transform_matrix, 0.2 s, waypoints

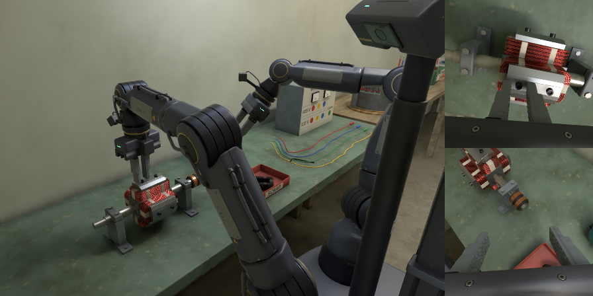R 439 -63 244, 35 51 -79, 81 -59 -2, 79. L 513 227 173, 0 0 -100, 12 -99 0, 20. Base. Camera -178 607 599, 65 -64 -41, -70 -71 1
right matrix: 0.474 0.810 0.345 0.439 0.633 -0.586 0.506 -0.063 0.612 -0.021 -0.791 0.244; gripper: 0.079
left matrix: 0.993 0.122 0.000 0.513 0.122 -0.993 0.004 0.227 0.000 -0.004 -1.000 0.173; gripper: 0.020
base: 0.000 0.000 0.000

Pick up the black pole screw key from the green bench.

right matrix: 0.543 0.777 0.318 0.441 0.626 -0.627 0.463 -0.102 0.560 -0.052 -0.827 0.231; gripper: 0.053
left matrix: 0.991 0.135 -0.003 0.512 0.135 -0.991 0.000 0.225 -0.003 -0.001 -1.000 0.196
